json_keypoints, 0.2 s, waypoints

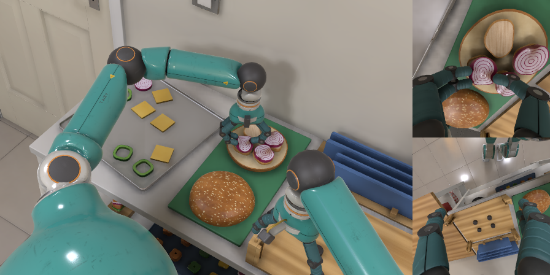R 323 -184 283, 0 0 -100, 0 100 0, 126, tips 0 -75 146, 12 74 147, -12 74 147. L 584 204 62, 1 0 -100, 74 -67 1, 33, tips 0 28 130, 12 -23 131, -12 -22 131. Base. Camera -149 -472 1168, 44 50 -74, 78 -63 4
{"right": {"points": [323.1, -183.9, 402.6, 323.0, -256.8, 282.6, 323.1, -110.7, 282.7], "thumb": [0.0, -74.9, 145.6], "index": [11.5, 73.6, 146.7], "middle": [-11.5, 73.6, 146.7]}, "left": {"points": [583.7, 204.3, 181.5, 604.0, 186.2, 61.7, 564.9, 221.8, 61.4], "thumb": [0.0, 27.7, 130.2], "index": [11.5, -22.6, 131.0], "middle": [-11.5, -22.1, 130.9]}, "base": [0.0, 0.0, 0.000]}

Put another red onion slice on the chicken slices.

{"left": {"points": [583.7, 204.3, 179.5, 603.1, 187.0, 59.7, 565.8, 220.9, 59.4], "thumb": [0.0, 26.2, 129.8], "index": [11.5, -22.2, 130.8], "middle": [-11.5, -22.5, 130.7]}}
